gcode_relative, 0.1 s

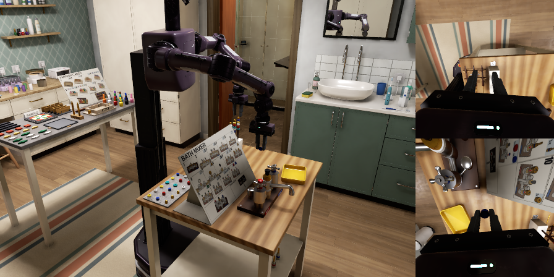R 508 -90 176, 0 0 -100, -96 27 0, 20. L 323 318 192, 0 0 -100, 92 -40 0, 32. Base. Camera 627 -1478 814, -24 89 -40, 97 26 -1

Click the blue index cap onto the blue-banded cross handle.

T1 G91 G1 X14.5 Y-20.1 Z1.6 A-0.2 B0.1 C0.3 S15.5
